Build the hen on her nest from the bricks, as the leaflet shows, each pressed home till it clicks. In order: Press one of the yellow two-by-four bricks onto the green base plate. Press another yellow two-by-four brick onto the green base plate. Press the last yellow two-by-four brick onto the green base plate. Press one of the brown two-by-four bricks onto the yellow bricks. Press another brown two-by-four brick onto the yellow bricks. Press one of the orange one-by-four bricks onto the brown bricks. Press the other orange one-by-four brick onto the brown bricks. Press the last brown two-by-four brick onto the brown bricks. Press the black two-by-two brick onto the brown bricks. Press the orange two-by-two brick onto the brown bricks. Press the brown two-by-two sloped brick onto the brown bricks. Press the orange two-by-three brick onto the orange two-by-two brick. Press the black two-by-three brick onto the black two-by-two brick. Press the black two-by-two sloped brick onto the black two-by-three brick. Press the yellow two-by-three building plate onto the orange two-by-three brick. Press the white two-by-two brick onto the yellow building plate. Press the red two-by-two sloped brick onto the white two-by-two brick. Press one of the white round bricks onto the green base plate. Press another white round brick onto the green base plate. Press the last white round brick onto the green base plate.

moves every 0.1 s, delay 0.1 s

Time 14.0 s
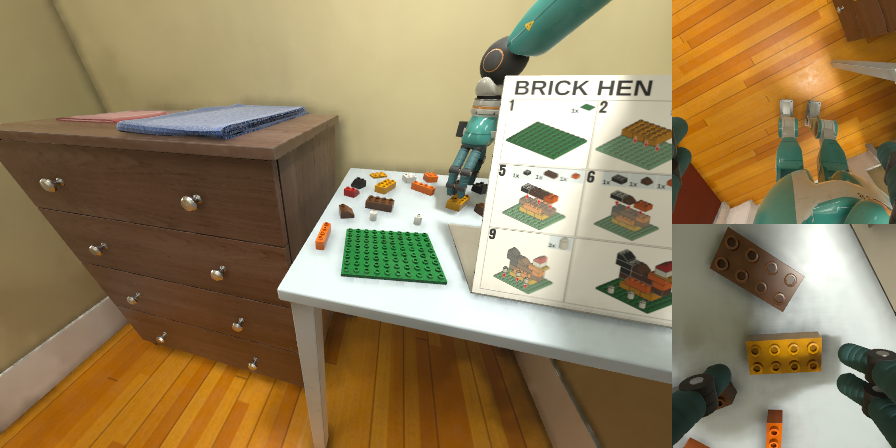C532 R572550371500600500430500429074t500454645i512545647m488545647e595443319 L433467243500600500570500572126t500575645i512426647m488426647e394438187 E454532

hold
R500508500
R500516500
R500519500e476502511
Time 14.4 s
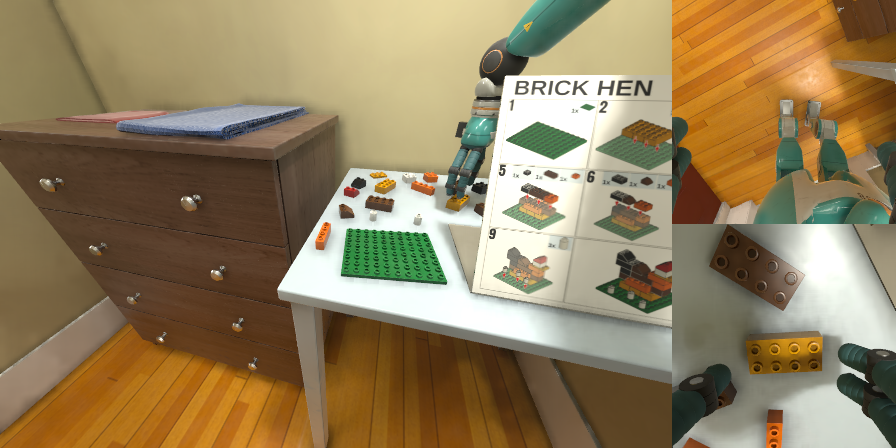C532 R572551372500600500430500429074t500454645i512545647m488545647e593442320 L433467243500600500570500572126t500575645i512426647m488426647e394438187 E454532

R500517501e479503509
R500510500e488502505
hold
hold
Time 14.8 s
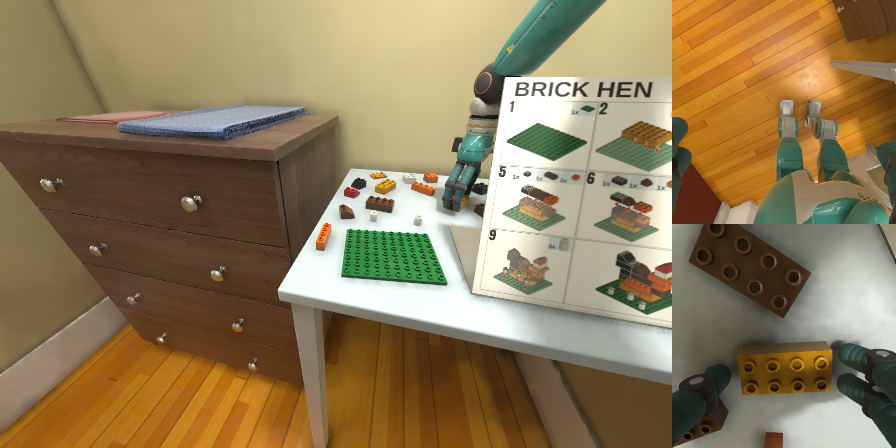C532 R572558372500600500430500429074t500454645i512545647m488545647e585444324 L433467243500600500570500572126t500575645i512426647m488426647e394438186 E454532

Rt500504500i500496500m500496500
Rt500512500i500488500m500488500
Rt500503500i500498500m500498500
Rt500513498i500490499m500490499
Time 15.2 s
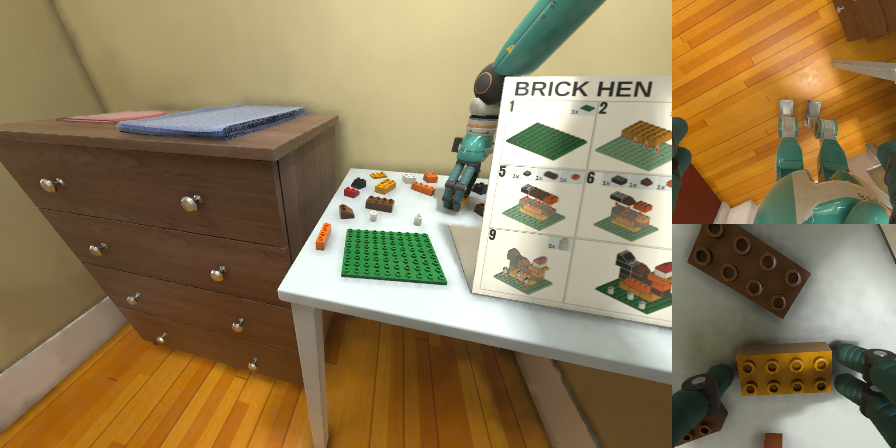C532 R572558372500600500430500429066t500458646i512541647m488541647e585443324 L433467243500600500570500572126t500575645i512426647m488426647e394438187 E454532

Rt500508499i500494500m500494500
Rt500520496i500484498m500484498
Rt500531491i500475495m500475495
Rt500533490i500474494m500474494
Rt500534489i500473493m500472493
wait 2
R498490499
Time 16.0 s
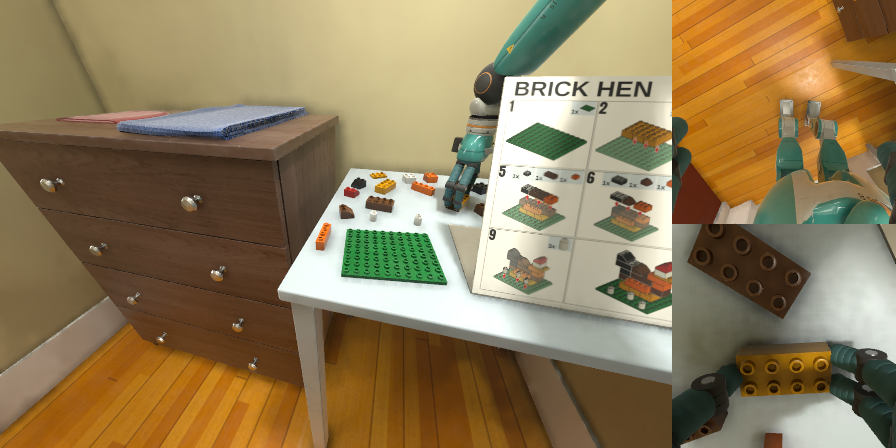C532 R572558372500600500430500429057t500463645i512537646m488537647e585443324 L433467243500600500570500572126t500575645i512426647m488426647e394438187 E454532

R495481497500499500500
R490482493500494500500
R486487489499486500500
R481490486499475500500
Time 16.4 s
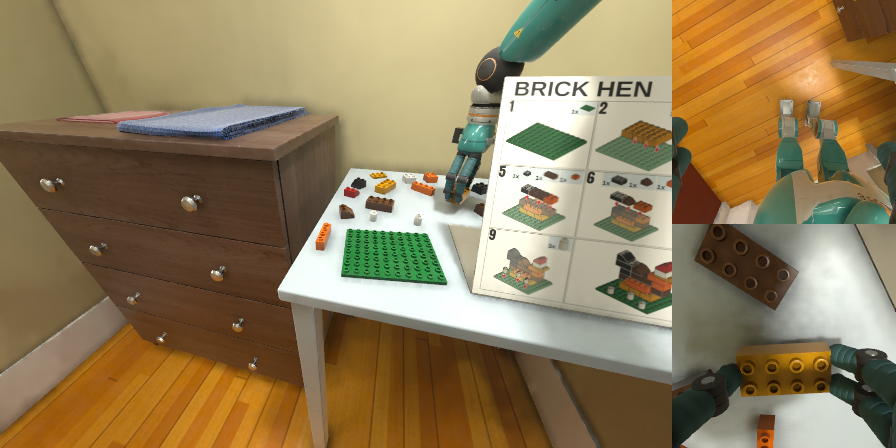C532 R570552370500600500432500426057t500463645i512537646m488537647e589440321 L433467243500600500570500572126t500575645i512426647m488426647e394438187 E454532

R476493483500465500500
R474496482500459500500
R475497482499455500500
R476498483499454500500
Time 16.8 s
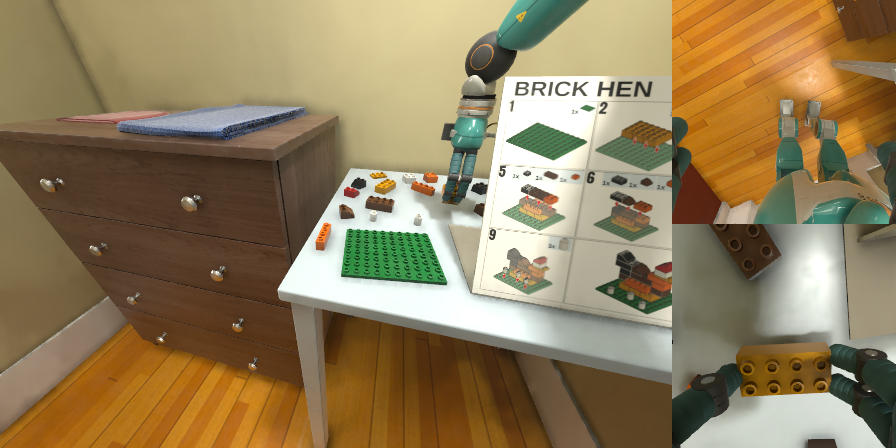C532 R560549363500600500474500404057t500463645i512537646m488537647e591438319 L433467243500600500570500572126t500575645i512426647m488426647e394438187 E454532

R477498484500454501500
R479499485500454501500
R479499485500453500500
R479499485500452500500
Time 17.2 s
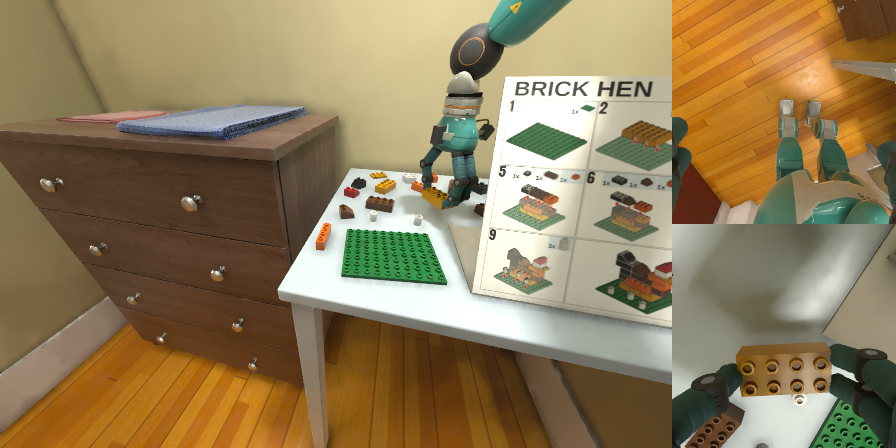C532 R551548356500600500541500409057t500463645i512537646m488537647e590437320 L433467243500600500570500572126t500575645i512426647m488426647e394438187 E454532

R479498485499452500500
R480498486499453500500
R480499486500453500500
R480499486500452501500
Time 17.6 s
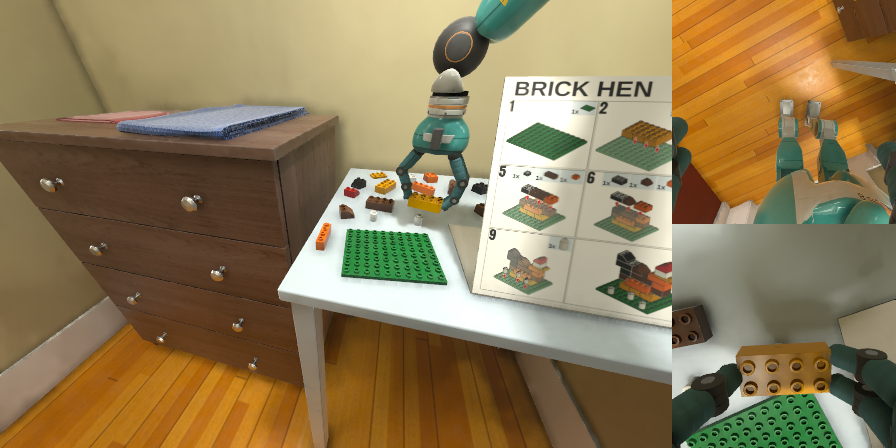C532 R542547350501600500591499458057t500463645i512537646m488537647e585436321 L433467243500600500570500572126t500575645i512426647m488426647e394438187 E454532

R480498486500452501500
R479498485500453500500e490498504
R479499485500453500500
R478499484500454500500
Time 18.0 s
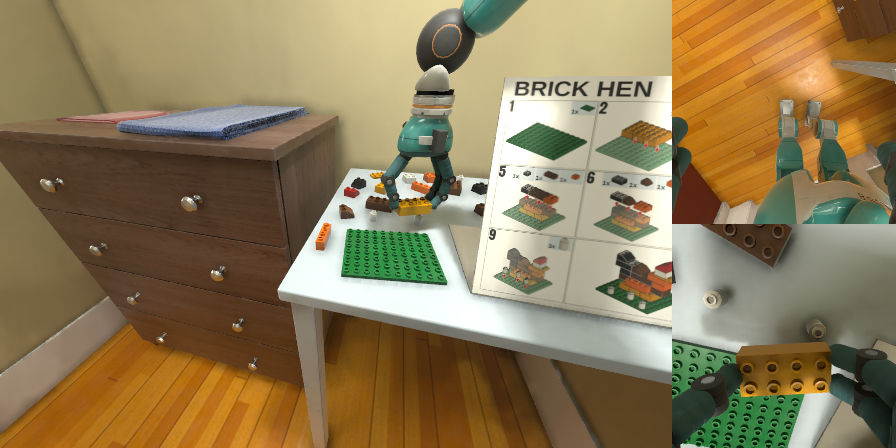C532 R533547343500600500596499527057t500463645i512537646m488537647e580435322 L433467243500600500570500572126t500575645i512426647m488426647e394438187 E454532

R477498484500454500500
R476499483500454500500
R475501482500456501500
R475505482500461501500
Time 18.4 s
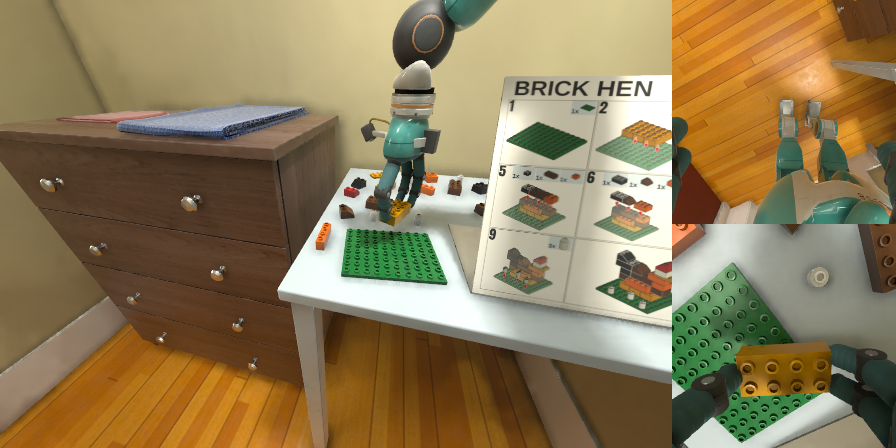C532 R523546336500600501557499582057t500463645i512537646m488537647e573433323 L433467243500600500570500572126t500575645i512426647m488426647e394438187 E454532

R478508485500469500500
R486511489500480500500
R493513495500491500500
R498509498499497500500
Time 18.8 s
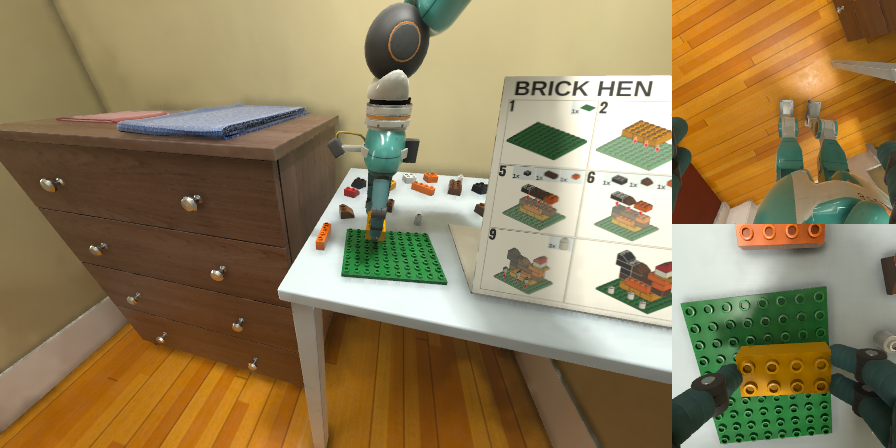C532 R514550330500600501514499599057t500463645i512537646m488537647e562433324 L433467243500600500570500572126t500575645i512426647m488426647e394438187 E454532

hold
hold
hold
hold
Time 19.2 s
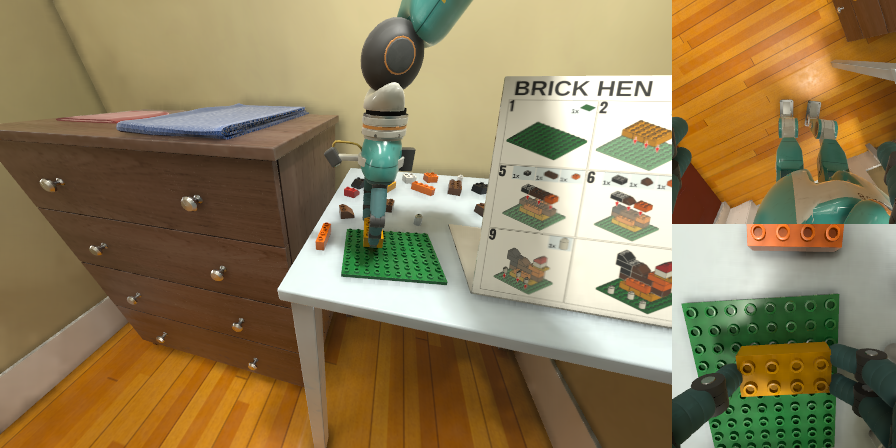C532 R514552329500600500511500599057t500463645i512537646m488537647e560434325 L433467243500600500570500572126t500575645i512426647m488426647e394438187 E454532

R500503500501500500500
R499506499e496503501
R500508499e496505502
R500507500e497505502
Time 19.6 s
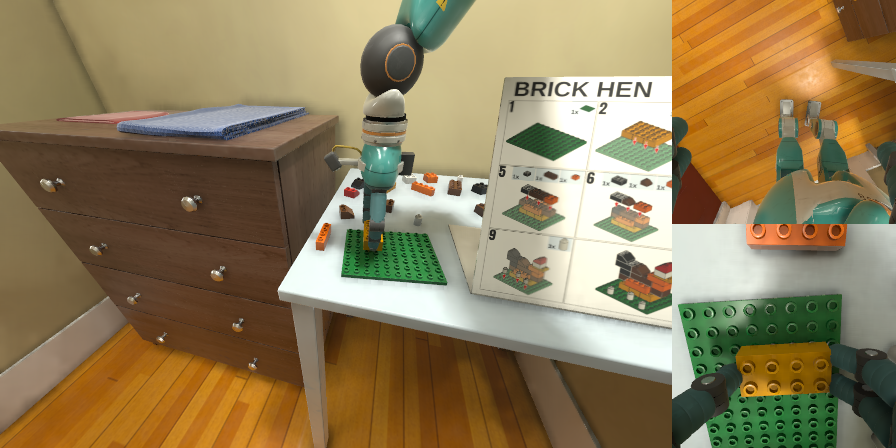C532 R514554329500600501511499599057t500463645i512537646m488537647e559435325 L433467243500600500570500572126t500575645i512426647m488426647e394438186 E454532

R500507500500499500500e496505502
R499504501
R500503500
hold
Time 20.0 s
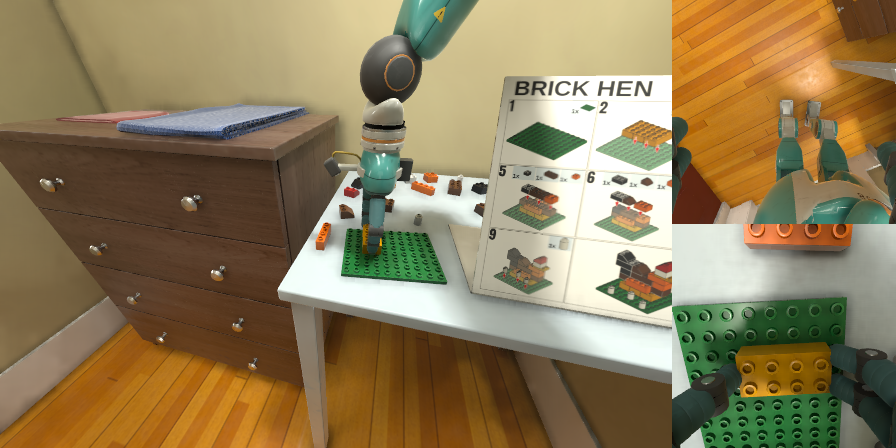C532 R513556329499600501510499599057t500463645i512537646m488537646e557436326 L433467243500600500570500572126t500575645i512426647m488426647e394438187 E454532

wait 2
R501507499
R501511499
R502513498i500473494m500473494
R502515498
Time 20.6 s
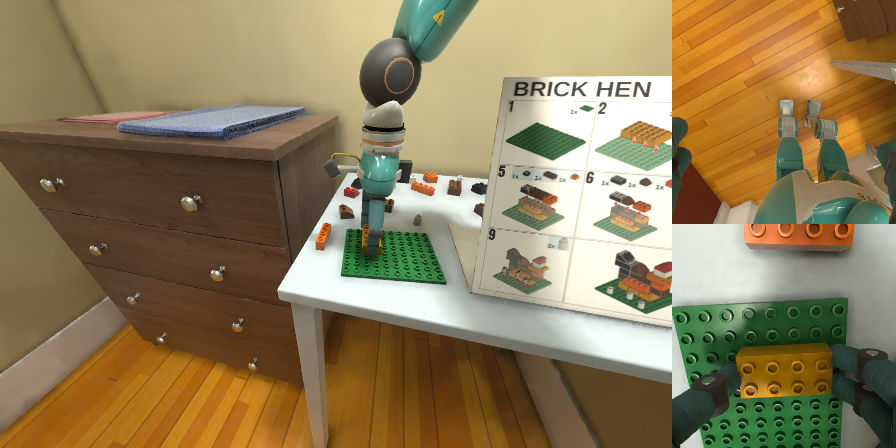C532 R513557329499600501510499599057t500464645i512538646m488538646e557437326 L433467243500600500570500572126t500575645i512426647m488426647e394438187 E454532

R503514498
R503515499
hold
hold
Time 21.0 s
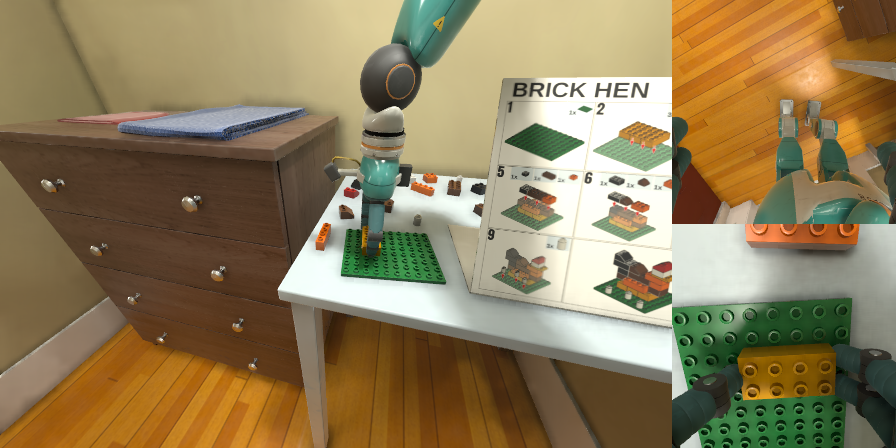C532 R513558329499600502510498599057t500465644i512539646m488539646e556437326 L433467243500600500570500572126t500575645i512426647m488426647e394438187 E454532

hold
R502506501
R501499502t500524494i500478497m500478497
R500498501t500508499i500492500m500492500
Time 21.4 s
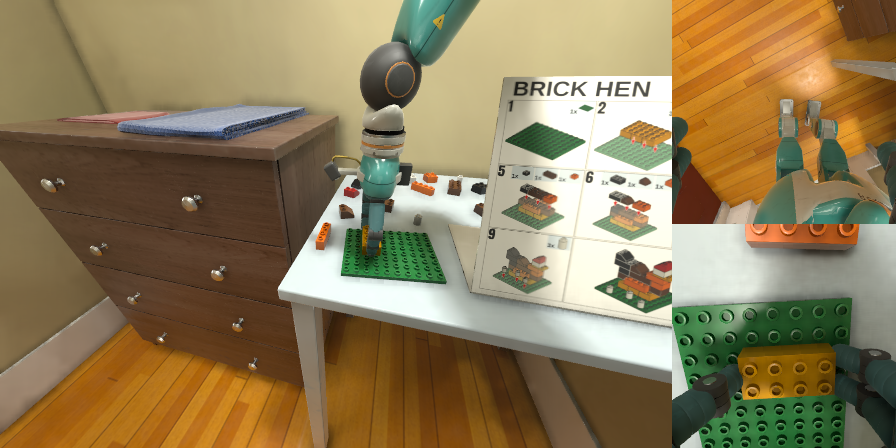C532 R513557329499600502510498599057t500465644i512539646m488539646e556437326 L433467243500600500570500572126t500575645i512426647m488426647e394438187 E454532

Rt500500499i500501500m500501500
R499499498t500499500i500502500m500502500
Rt500498500i500503500m500503500
Rt500497500i500504500m500504500
